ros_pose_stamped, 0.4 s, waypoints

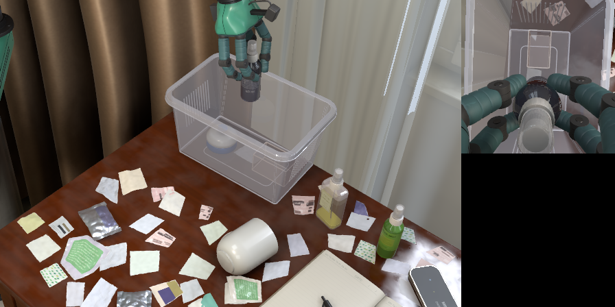R 126 665 234, 19 26 -95, 80 -60 0, 17, tips 19 -17 146, 18 16 146, -18 18 146, -18 -19 146. Camera 1154 497 1014, -71 10 -69, 9 99 5
pose: {position: {x: 0.1256, y: 0.6647, z: 0.2338}, orientation: {x: -0.882, y: -0.442, z: -0.147, w: 0.074}}
gripper: {position: 0.0173}
thumb: {thumb_x: 0.0187, thumb_y: -0.0172, thumb_z: 0.1455}
index: {index_x: 0.0184, index_y: 0.0160, index_z: 0.1459}
middle: {middle_x: -0.0184, middle_y: 0.0181, middle_z: 0.1458}
ring: {ring_x: -0.0184, ring_y: -0.0189, ring_z: 0.1460}

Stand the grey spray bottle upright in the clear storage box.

pose: {position: {x: 0.1257, y: 0.6648, z: 0.2077}, orientation: {x: -0.883, y: -0.442, z: -0.143, w: 0.073}}
gripper: {position: 0.0025}
thumb: {thumb_x: 0.0185, thumb_y: -0.0103, thumb_z: 0.1429}
index: {index_x: 0.0194, index_y: 0.0041, index_z: 0.1429}
middle: {middle_x: -0.0174, middle_y: 0.0061, middle_z: 0.1418}
ring: {ring_x: -0.0184, ring_y: -0.0062, ring_z: 0.1413}
